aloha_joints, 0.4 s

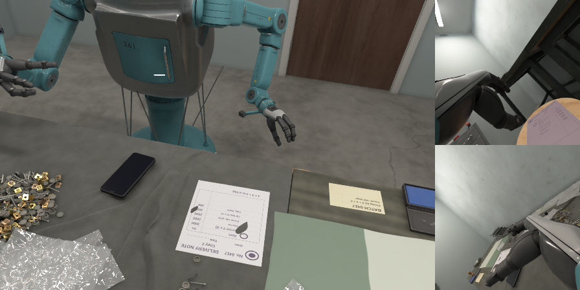R joints 46 19 -6 110 85 -57 52, 584 -79 951, -15 99 3, 99 15 2, 96, tips 15 -12 123, 21 106 124, 4 106 125. L joints -54 30 6 108 -99 -63 151, 211 518 603, 56 49 -67, -51 -44 -74, 60, tips 15 -9 124, 21 -85 125, 4 -84 125. Torso joints 106. Camera 1241 501 1396, -75 -16 -64, -24 97 4
[-0.935, 0.526, 0.099, 1.880, -1.731, -1.100, 2.640, 0.63, 0.015, -0.009, 0.124, 0.021, -0.085, 0.125, 0.004, -0.084, 0.125, 0.805, 0.339, -0.111, 1.926, 1.485, -0.989, 0.910, 1.00, 0.015, -0.012, 0.123, 0.021, 0.106, 0.124, 0.004, 0.106, 0.125, 0.106]

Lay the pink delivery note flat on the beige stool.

done
